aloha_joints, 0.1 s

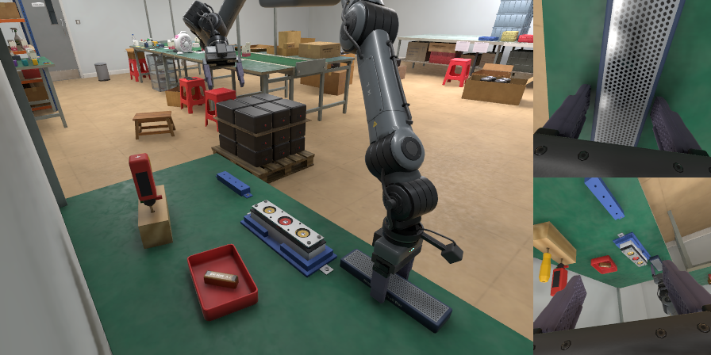R joints 23 26 -50 126 -73 -40 65, 302 52 313, 12 64 -76, -98 18 0, 94. L joints 30 51 -111 16 -17 39 12, 239 732 14, 0 0 -100, 98 17 0, 74. Torso joints 641. Base. Camera 674 1026 515, -41 -78 -47, -88 48 -2
[0.524, 0.898, -1.935, 0.287, -0.297, 0.673, 0.215, 0.79, 0.399, 0.456, -0.866, 2.195, -1.267, -0.704, 1.128, 1.00, 0.641, 0.000, 0.000, 0.000]

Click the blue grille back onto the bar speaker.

[0.523, 0.897, -1.936, 0.284, -0.296, 0.676, 0.217, 0.36, 0.399, 0.456, -0.866, 2.195, -1.267, -0.704, 1.128, 1.00, 0.641, 0.000, 0.000, 0.000]
